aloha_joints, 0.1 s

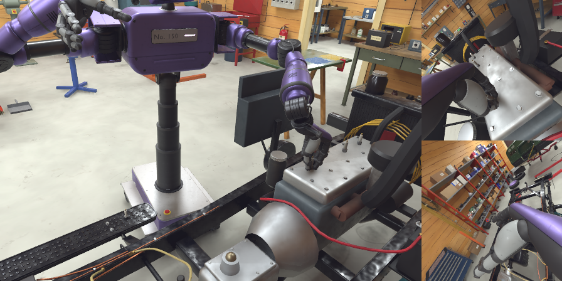R joints 75 75 -23 145 57 -99 148, 623 -461 1491, 85 45 -27, 42 -89 -14, 168, tips 26 -19 216, 37 182 218, 7 183 219, -22 184 213, -49 181 180. L joints 92 16 -108 56 74 -100 135, 919 360 892, 0 -1 -100, 9 -100 1, 10, tips 25 -63 216, 37 -96 219, 6 -100 219, -22 -94 213, -48 -97 191. Torso joints 493. Camera 1799 -674 1677, -77 43 -47, 46 88 5
[1.605, 0.284, -1.889, 0.977, 1.296, -1.750, 2.351, 0.06, 0.025, -0.063, 0.216, 0.037, -0.096, 0.219, 0.006, -0.100, 0.219, -0.022, -0.094, 0.213, -0.048, -0.097, 0.191, 1.303, 1.301, -0.399, 2.527, 0.994, -1.726, 2.579, 1.00, 0.026, -0.019, 0.216, 0.037, 0.182, 0.218, 0.007, 0.183, 0.219, -0.022, 0.184, 0.213, -0.049, 0.181, 0.180, 0.493]

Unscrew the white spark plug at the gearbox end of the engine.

[1.570, 0.202, -1.852, 0.782, 1.336, -1.837, 2.433, 0.00, 0.029, -0.082, 0.210, 0.036, -0.086, 0.215, 0.007, -0.094, 0.217, -0.022, -0.094, 0.213, -0.048, -0.097, 0.191, 1.293, 1.311, -0.393, 2.527, 0.997, -1.709, 2.579, 1.00, 0.026, -0.018, 0.216, 0.037, 0.182, 0.218, 0.007, 0.183, 0.219, -0.022, 0.184, 0.213, -0.049, 0.181, 0.180, 0.493]
